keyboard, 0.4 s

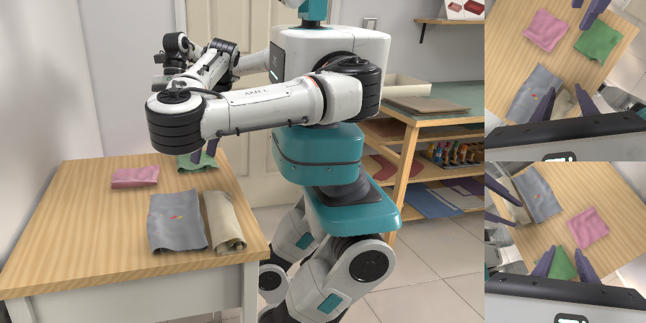R -204 352 980, -4 92 -38, -89 14 43, 50. L -98 357 830, -21 97 11, 57 3 82, 50. Base. Camera 1270, 0 41 91, 100 0 0

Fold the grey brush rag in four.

R> a18 f1 s44 i4 e10 l6 z3 L> a2 f6 s36 q14 l3 z6
